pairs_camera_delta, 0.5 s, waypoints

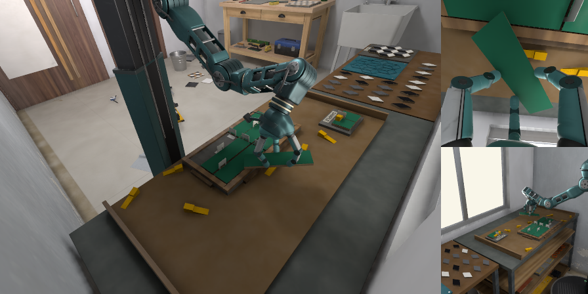R 169 35 663, 16 83 54, 92 -32 23, 65, tips 0 -37 152, 42 24 152, -32 19 152. Base. Camera 563, -7 -77 -64

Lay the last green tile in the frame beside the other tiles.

position x=-122 y=-41 z=+73 rotation rx=+1.0 ry=-29.4 rz=-16.1 grip=-15 thumb thumb_x=+0 thumb_y=+4 thumb_z=-1 index index_x=-18 index_y=-10 index_z=-4 middle middle_x=+8 middle_y=-5 middle_z=-2 | base forward=+0 left=+0 turn_left=+0.0
